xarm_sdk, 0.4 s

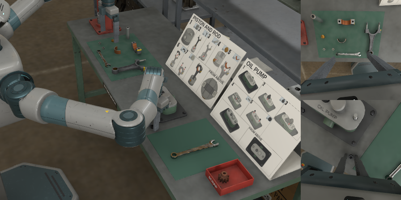R 548 -375 813, 0 0 -100, 26 -97 0, 30. L 659 196 954, 0 0 -100, 0 -100 0, 128. Base. Camera -193 -1442 1958, 45 65 -61, 84 -55 2
right.set_servo_cartesian([547.9, -375.4, 813.0, -179.9, -0.2, 14.8])
right.set_gripper_position(201)
left.set_servo_cartesian([659.5, 195.7, 953.5, -179.9, 0.1, 0.1])
left.set_gripper_position(850)
base.move(0.0, 0.0, 0.0)

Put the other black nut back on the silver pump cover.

right.set_servo_cartesian([548.2, -375.2, 818.7, -179.9, -0.2, 14.8])
right.set_gripper_position(1)
left.set_servo_cartesian([659.5, 195.7, 953.6, -179.8, 0.2, 0.1])
base.move(-0.1, 0.0, 0.0)
